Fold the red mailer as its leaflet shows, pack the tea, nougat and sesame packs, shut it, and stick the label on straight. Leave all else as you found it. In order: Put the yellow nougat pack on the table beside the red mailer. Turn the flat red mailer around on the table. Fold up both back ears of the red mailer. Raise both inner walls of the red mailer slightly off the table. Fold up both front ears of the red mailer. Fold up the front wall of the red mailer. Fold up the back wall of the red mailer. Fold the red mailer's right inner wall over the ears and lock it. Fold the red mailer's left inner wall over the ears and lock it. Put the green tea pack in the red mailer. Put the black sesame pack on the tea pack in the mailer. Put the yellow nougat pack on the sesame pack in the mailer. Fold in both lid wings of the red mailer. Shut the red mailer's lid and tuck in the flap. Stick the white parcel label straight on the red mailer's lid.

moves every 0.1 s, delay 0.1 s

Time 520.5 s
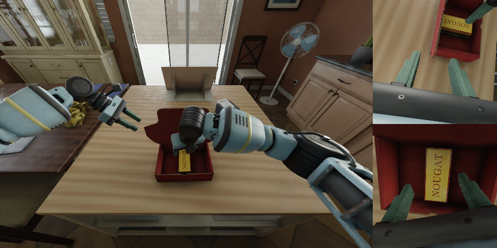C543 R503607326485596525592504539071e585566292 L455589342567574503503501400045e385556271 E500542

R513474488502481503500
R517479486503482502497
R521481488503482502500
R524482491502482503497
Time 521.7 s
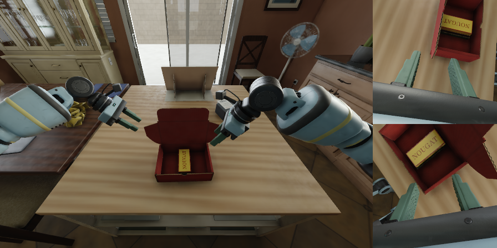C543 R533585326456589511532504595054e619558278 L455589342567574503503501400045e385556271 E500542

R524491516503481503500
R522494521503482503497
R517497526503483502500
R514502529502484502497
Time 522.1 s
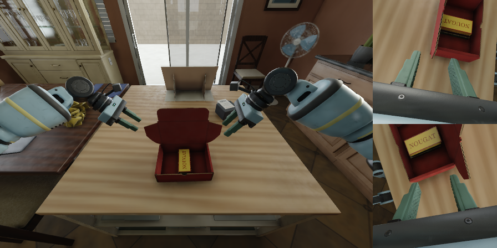C543 R542582334451587503505500600048e619558278 L455589342567574503503501400045e385556271 E500542

R509505532502490501500
R505507531
R502505519
R500502507
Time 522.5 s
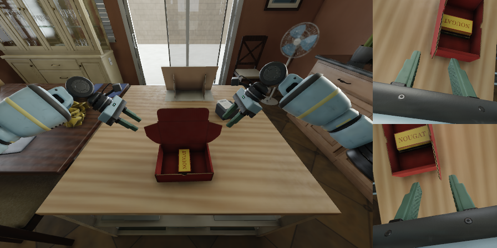C543 R545584346450586499496499600045e612558283 L455589342567574503503501400045e385556271 E500542

hold
R500499500500500500500
hold
R500500500
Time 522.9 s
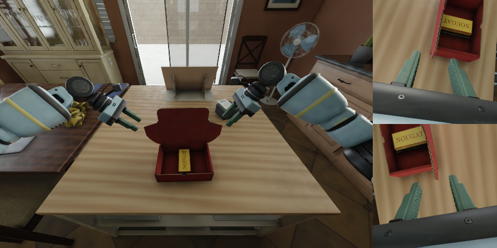C543 R545584346450586499496499600045e612558283 L455589342567574503503501400045e385556271 E500542

R499502500 L501502500
R493511500 L508509500
R487520500 L515517501
R484524500 L517521501499500500500
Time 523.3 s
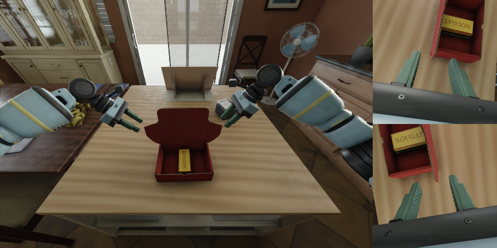C543 R543587347450586499496499600045e611559283 L457592342567574503503502400045e385557272 E500542

R485523500499501500500e494507502 L516520501
R488518499 L513515500
R492512500 L509511500
R496506500 L505505500
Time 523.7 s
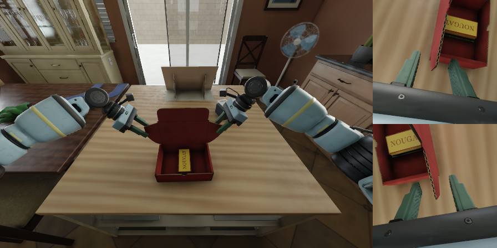C543 R537596346450587499497500600045e608563284 L464600343567574503503501400045e389561274 E500542

L501502500
hold
R501500500500500500460 L499500500500500500460
R500500500500500500460 L500500500500500500460
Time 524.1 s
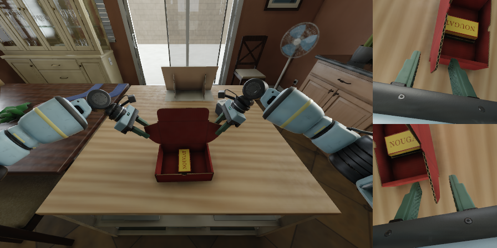C543 R537597346450587499497500600043e608563284 L464600343567574503503501400045e389562274 E500542

R500500500500500500464 L500500500500500500460
R500500500 L500500500500500500470
hold
hold
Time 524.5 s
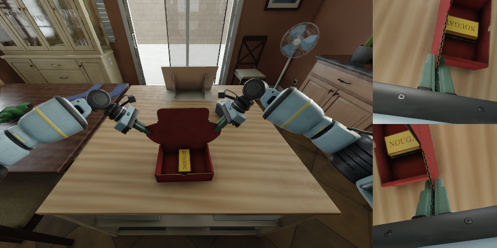C543 R537597346450587499497499600002e608563284 L464600343567574503503501400002e389562274 E500542

hold
hold
R501500497501508500500 L500500497501492500500e490495493
R501501493501516500500 L501500493501485500500
R501501491502519500500 L501500491502481500500
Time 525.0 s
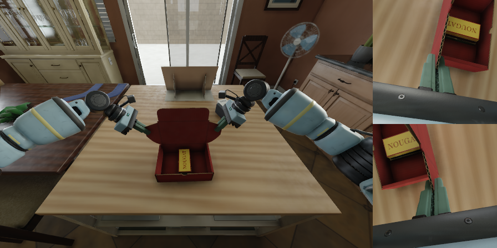C543 R537597345450586506509498600002e611564282 L464600341566574511515502401002e385560271 E500542

R500501492501518500500 L501500491502481500500
R499501492501519500500 L501501492501481500500
R499501492501519500500 L502501493501482500500
R498501493502519500500 L502501493501481500500
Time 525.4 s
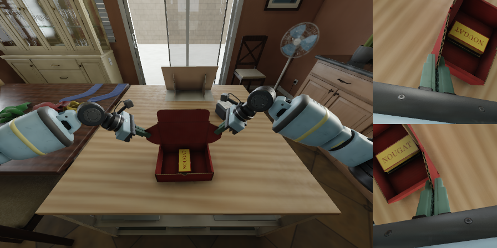C543 R536597342452585520533496594002e616565278 L465600338562573529538504408002e380559265 E500542

R498501493501519500500 L502501493501481499500
R497501493501519501500 L503502493501481499500
R497501494502519501500 L504502493501481499500
R497501494502519501500 L504502493501482499500
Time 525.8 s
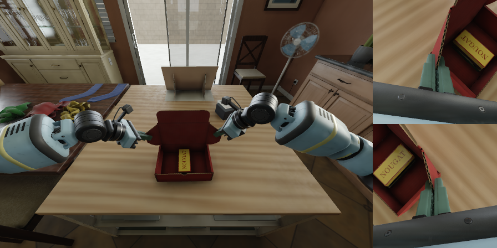C543 R535597339459583537560494580002e620566275 L467600335550571550566506425002e377559261 E500542

R497501495501519501500e498500501 L504502494501482499500
R496501495501519501500 L504503495501481499500
R496501495501519501500 L505503496501481499500
R495501495501519501500 L505503496501481498500
